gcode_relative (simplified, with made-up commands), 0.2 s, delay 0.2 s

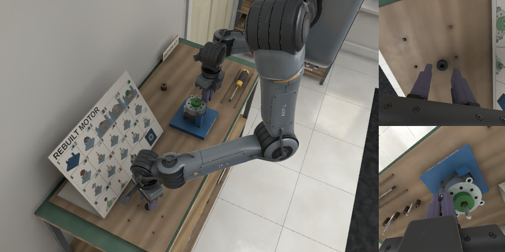R 250 -29 133, 0 0 -100, 37 93 0, 8. L 251 408 58, 0 0 -100, 91 -41 0, 37. Base. Camera -37 849 1087, 23 -59 -78, -90 -44 6

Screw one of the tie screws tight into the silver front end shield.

T1 G91 G1 X-0.1 Y0.5 Z-2.6 A-0.2 B-0.2 C23.7 S4.8
